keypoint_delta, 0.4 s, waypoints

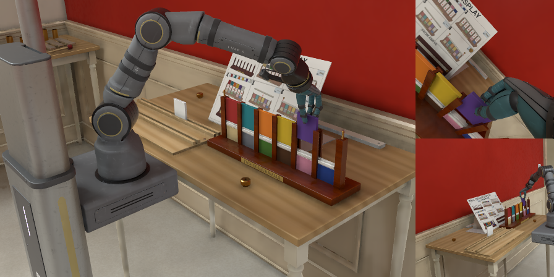R 238 497 1213, -2 100 1, 78 1 63, 4, tips 12 32 105, 18 49 106, 3 48 106. Base. Camera 1461, -2 41 91, 100 5 0

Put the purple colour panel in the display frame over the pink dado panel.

R500534500504500503496500497t499507498i500497499m500497499 B500500500
